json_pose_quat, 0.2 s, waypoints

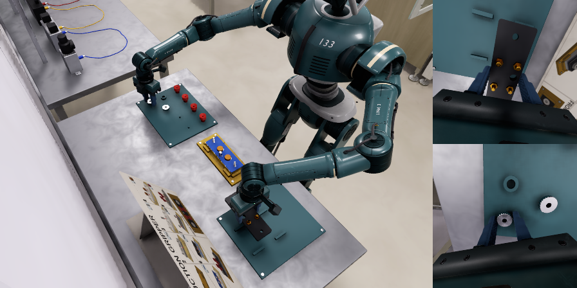R 539 -430 25, 0 -1 -100, -32 95 -1, 32. L 556 252 91, 0 0 -100, 100 -1 0, 56. Base. Camera 911 584 1035, -36 -51 -78, -82 58 0
{"right": {"position": [0.539, -0.430, 0.025], "rotation": [0.001, 0.162, -0.987, 0.007], "gripper": 0.032}, "left": {"position": [0.556, 0.252, 0.091], "rotation": [0.002, -0.712, -0.702, -0.001], "gripper": 0.056}, "base": [0.000, 0.000, 0.000]}

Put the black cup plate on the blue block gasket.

{"right": {"position": [0.539, -0.429, 0.025], "rotation": [0.000, 0.162, -0.987, 0.007], "gripper": 0.015}, "left": {"position": [0.530, 0.201, 0.090], "rotation": [0.002, -0.712, -0.702, 0.000], "gripper": 0.043}}
